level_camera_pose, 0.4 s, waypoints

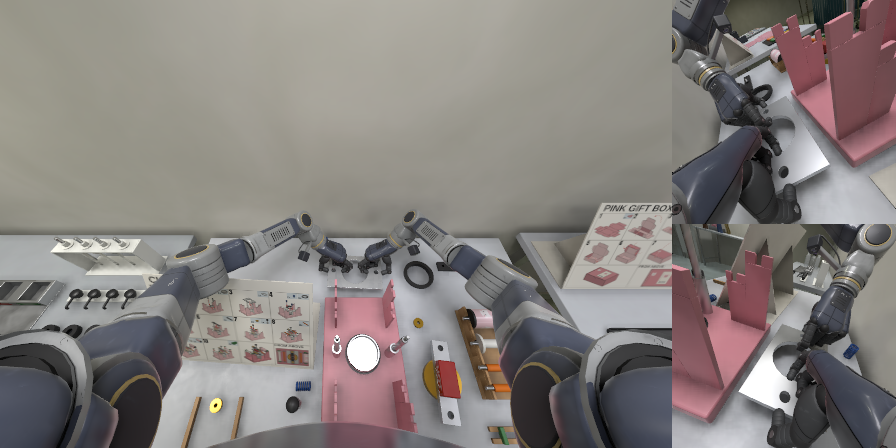R 136 740 346, -2 92 -40, -100 0 4, 27, tips 17 18 108, 17 75 108, 6 45 63, -10 43 56, -22 42 51. L -4 740 356, -1 97 -23, -100 0 4, 26, tips 17 -19 108, 18 -75 108, 6 -45 63, -10 -43 57, -22 -41 51. Base. Head 0 52. Camera 1513, 0 79 61, 100 0 0
R534685337498592460400500504027t500500500i500500500m500500500r500500500l500500500 L499685339499597477400500504026t500500500i500500500m500500500r500500500l500500500 B500500500 E500500

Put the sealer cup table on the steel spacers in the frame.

R534646334498591459400500504011t502523491i504479490l500499501 L499646336499597477400500504011t501477491i502522490m500500501 E499499
